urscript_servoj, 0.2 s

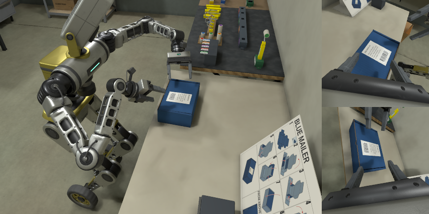R joints 53 30 -46 136 -134 81 -30, 405 1 947, 57 62 -54, 66 5 75, 70. L joints 83 71 -74 111 -66 56 -34, 458 187 934, 31 -69 -66, -92 -38 -3, 90. Torso joints 282. Base. Camera 720 -819 1658, -25 70 -66, 94 33 -1
servoj([0.9203, 0.5184, -0.7992, 2.3754, -2.3451, 1.4201, -0.5215]) # right
rq_move(92) # right
servoj([1.4445, 1.2407, -1.2997, 1.9456, -1.1456, 0.9710, -0.5853]) # left
rq_move(47) # left
set_torso([0.282])
set_base([0.000, 0.000, 0.0000])

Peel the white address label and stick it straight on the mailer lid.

servoj([0.9194, 0.5188, -0.7997, 2.3747, -2.3454, 1.4198, -0.5217]) # right
servoj([1.4437, 1.3180, -1.2619, 1.9290, -1.0659, 1.0375, -0.6685]) # left
